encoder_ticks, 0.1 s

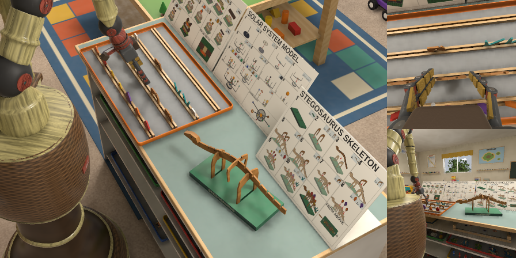R joints -66 40 4 127 47 -13 -16, 288 461 57, 27 21 -94, 56 -83 -2, 95. Torso joints 246. Camera 743 -1068 1466, -11 67 -74, 99 16 -1
1301,2501,2096,3489,2581,1903,1867,95,246

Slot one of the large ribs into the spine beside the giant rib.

1301,2501,2095,3489,2582,1903,1866,69,246
